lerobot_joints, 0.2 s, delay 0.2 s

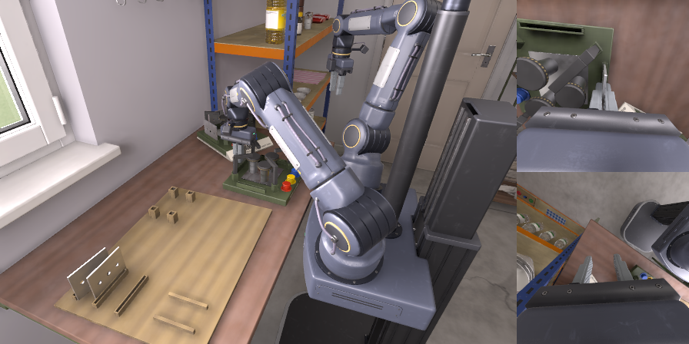R joints 46 -17 -5 101 -14 80 -85, 191 -484 1113, 0 0 -100, -58 82 0, 40. L joints -37 63 10 65 -26 69 -39, 464 -160 933, 0 0 -100, 100 -10 0, 3. Torso joints 514. Base. Camera 112 713 1482, 26 -80 -54, -95 -31 2
{"right_j1.pos": 45.9, "right_j2.pos": -16.6, "right_j3.pos": -4.9, "right_j4.pos": 101.3, "right_j5.pos": -14.1, "right_j6.pos": 79.8, "right_j7.pos": -85.4, "right_grip.pos": 36, "left_j1.pos": -37.2, "left_j2.pos": 63.3, "left_j3.pos": 10.5, "left_j4.pos": 65.0, "left_j5.pos": -25.9, "left_j6.pos": 68.8, "left_j7.pos": -39.4, "left_grip.pos": 3, "t1.pos": 513.9, "forward.pos": 0.0, "left.pos": 0.0, "turn_left.pos": 0.0}

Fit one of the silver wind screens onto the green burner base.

{"right_j1.pos": 45.9, "right_j2.pos": -16.6, "right_j3.pos": -4.9, "right_j4.pos": 101.3, "right_j5.pos": -14.1, "right_j6.pos": 79.8, "right_j7.pos": -85.4, "right_grip.pos": 36, "left_j1.pos": -37.2, "left_j2.pos": 63.3, "left_j3.pos": 10.5, "left_j4.pos": 65.1, "left_j5.pos": -25.9, "left_j6.pos": 68.8, "left_j7.pos": -39.4, "left_grip.pos": 18, "t1.pos": 513.9, "forward.pos": 0.1, "left.pos": 0.0, "turn_left.pos": 0.0}
